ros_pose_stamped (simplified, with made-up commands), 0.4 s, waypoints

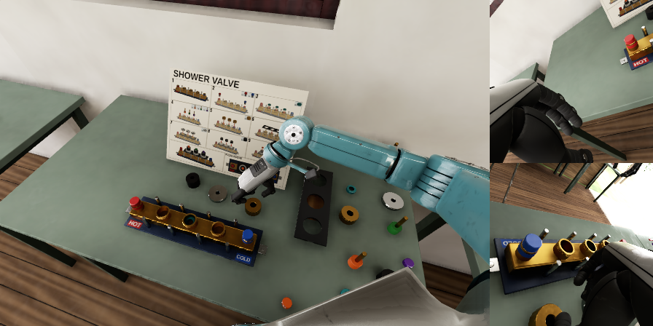R 412 -152 81, -1 -2 -100, -1 100 -2, 26, tips 17 19 106, 16 75 107, 6 44 74. L 346 393 180, 0 0 -100, -99 15 0, 29, tips 15 -25 124, 24 -69 125, 7 -69 126. Base. Head -19 50. Camera 111 -25 621, 61 -20 -77, -32 -95 0
right_pose: {position: {x: 0.4119, y: -0.1515, z: 0.0810}, orientation: {x: 0.005, y: -1.000, z: 0.010, w: 0.006}}
right_gripper: {position: 0.0255}
right_thumb: {thumb_x: 0.0166, thumb_y: 0.0188, thumb_z: 0.1063}
right_index: {index_x: 0.0165, index_y: 0.0752, index_z: 0.1074}
right_middle: {middle_x: 0.0062, middle_y: 0.0435, middle_z: 0.0739}
left_pose: {position: {x: 0.3456, y: 0.3930, z: 0.1795}, orientation: {x: 0.653, y: -0.757, z: -0.001, w: 0.001}}
left_gripper: {position: 0.0294}
left_thumb: {thumb_x: 0.0151, thumb_y: -0.0247, thumb_z: 0.1242}
left_index: {index_x: 0.0241, index_y: -0.0689, index_z: 0.1254}
left_middle: {middle_x: 0.0067, middle_y: -0.0692, middle_z: 0.1256}
base: {forward: 0.0000, left: 0.0000, turn_left: 0.000}
head: {pan: -0.324, tilt: 0.873}

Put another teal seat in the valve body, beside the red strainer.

right_pose: {position: {x: 0.4021, y: -0.3010, z: 0.0703}, orientation: {x: -0.101, y: -0.995, z: 0.003, w: 0.004}}
right_gripper: {position: 0.0257}
right_thumb: {thumb_x: 0.0166, thumb_y: 0.0189, thumb_z: 0.1063}
right_middle: {middle_x: 0.0062, middle_y: 0.0435, middle_z: 0.0740}
left_pose: {position: {x: 0.3457, y: 0.3932, z: 0.1795}, orientation: {x: 0.653, y: -0.757, z: -0.002, w: 0.001}}
left_thumb: {thumb_x: 0.0153, thumb_y: -0.0246, thumb_z: 0.1242}
left_index: {index_x: 0.0240, index_y: -0.0690, index_z: 0.1254}
base: {forward: 0.0001, left: -0.0001, turn_left: 0.000}
